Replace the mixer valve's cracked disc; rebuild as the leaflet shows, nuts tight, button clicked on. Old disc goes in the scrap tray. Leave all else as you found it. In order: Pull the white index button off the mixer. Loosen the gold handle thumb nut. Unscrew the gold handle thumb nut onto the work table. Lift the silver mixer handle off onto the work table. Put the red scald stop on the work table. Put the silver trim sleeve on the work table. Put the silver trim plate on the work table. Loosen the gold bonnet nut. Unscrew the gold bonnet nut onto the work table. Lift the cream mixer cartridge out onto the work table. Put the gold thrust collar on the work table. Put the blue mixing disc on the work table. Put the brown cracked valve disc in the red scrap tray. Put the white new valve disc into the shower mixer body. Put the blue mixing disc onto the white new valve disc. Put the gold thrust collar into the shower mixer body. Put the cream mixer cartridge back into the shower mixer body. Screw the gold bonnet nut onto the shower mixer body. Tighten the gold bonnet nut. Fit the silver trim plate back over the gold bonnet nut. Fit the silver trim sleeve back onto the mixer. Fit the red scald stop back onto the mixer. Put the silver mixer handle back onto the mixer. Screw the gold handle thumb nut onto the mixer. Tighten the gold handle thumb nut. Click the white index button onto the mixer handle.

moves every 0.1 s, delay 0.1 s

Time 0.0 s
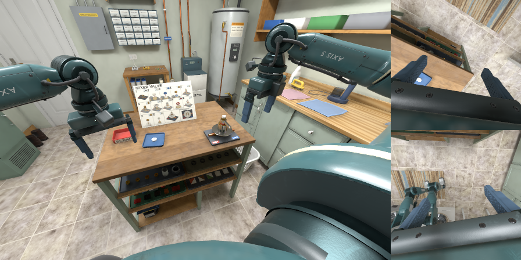C538 R554562347500600499584501555110e612526302 L440574323500600501417501445110e402523257 E466537

hold
R500502500 L500502500
R500508500e500508500 L500508500e500508500
R500516500e500517500 L500516500e500517500
R500523500e500522500 L500523500e500522500
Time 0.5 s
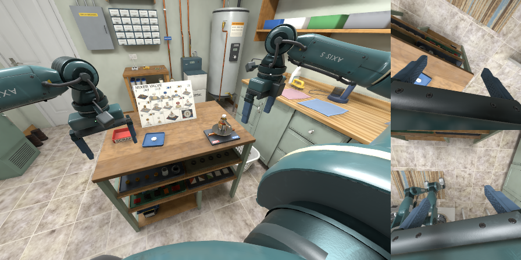C537 R554563348500600499584501555110e612525302 L440575323500600501417500445110e402522257 E466537

R500526500e501523499 L500526500e499523500
R500524500e501522499 L500524500e499522500
R500520500e500520500 L500521500e500521500
R500520500e500520500 L500520500e500520500
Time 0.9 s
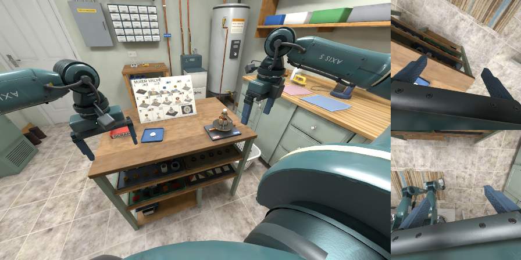C538 R554564347499600499584501555110e612526302 L440576323500600501417500445110e402523257 E466537

R500520500e500520500 L500519500e500520500
R500520500e500520500 L500519500e500520500
R500518500e500520500 L500518500e500519500
R500513500e499518500 L500514500e501516500
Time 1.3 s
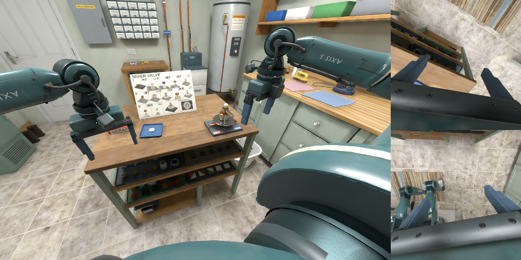C538 R554564347500600499584501555110e612526302 L440576323500600501417500445110e402523257 E466537

R500506500 Le501509500
hold
hold
R500501500
